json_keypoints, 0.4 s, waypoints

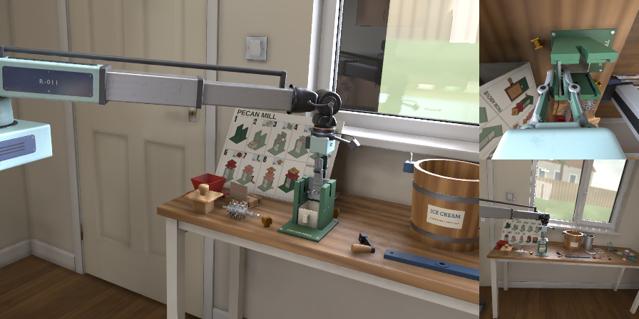R 538 -768 129, 0 0 -100, -100 8 0, 14. Base. Camera -742 -1102 540, 87 41 -26, 43 -90 3
{"arm": {"points": [538.3, -768.0, 249.1, 555.2, -769.6, 129.1, 521.4, -766.7, 129.1]}, "base": [0.0, 0.0, 0.000]}

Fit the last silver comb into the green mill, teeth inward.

{"arm": {"points": [538.0, -748.4, 285.3, 554.8, -750.2, 165.3, 521.0, -746.7, 165.3]}, "base": [-0.1, 0.0, 0.000]}
